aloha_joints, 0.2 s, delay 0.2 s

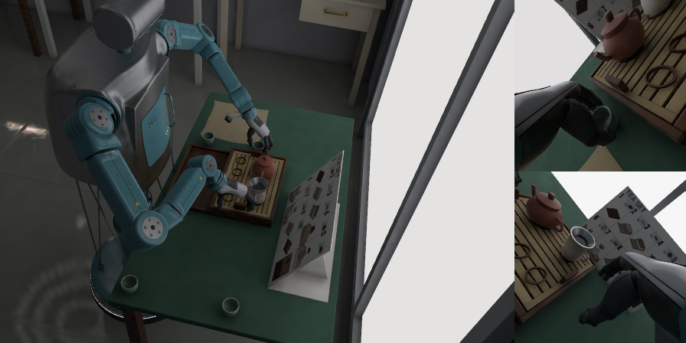R joints 51 35 -80 120 16 -77 68, 409 -79 121, 0 0 -100, 96 27 0, 78, tips 15 0 124, 21 93 126, 4 93 126. L joints 22 65 -56 105 26 -33 44, 410 328 33, 0 1 -100, -97 25 0, 43, tips 15 -17 124, 21 -76 125, 4 -76 125. Torso joints 354. Base. Camera 602 -1047 1280, -9 70 -71, 97 21 8
[0.387, 1.137, -0.982, 1.832, 0.451, -0.577, 0.767, 0.45, 0.015, -0.017, 0.124, 0.021, -0.076, 0.125, 0.004, -0.076, 0.125, 0.887, 0.616, -1.403, 2.088, 0.287, -1.347, 1.186, 0.81, 0.015, 0.000, 0.124, 0.021, 0.093, 0.126, 0.004, 0.093, 0.126, 0.354, 0.000, 0.000, 0.000]

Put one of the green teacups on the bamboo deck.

[0.418, 1.218, -0.960, 1.950, 0.520, -0.643, 0.767, 0.29, 0.016, -0.029, 0.122, 0.021, -0.067, 0.124, 0.004, -0.071, 0.124, 0.887, 0.617, -1.403, 2.088, 0.287, -1.347, 1.187, 0.81, 0.015, 0.001, 0.125, 0.021, 0.093, 0.125, 0.004, 0.093, 0.126, 0.354, 0.000, 0.000, 0.000]
